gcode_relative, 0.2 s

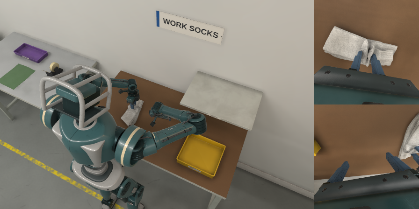R 448 -155 933, 33 8 -94, -20 98 1, 110. L 504 93 847, -9 -1 -100, 99 11 -9, 28. Base. Camera -330 -545 2221, 53 28 -80, 45 -89 -2

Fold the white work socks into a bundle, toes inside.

T2 G91 G1 X-18.0 Y-1.9 Z22.3 A0.3 B-2.1 C0.5 S27.9
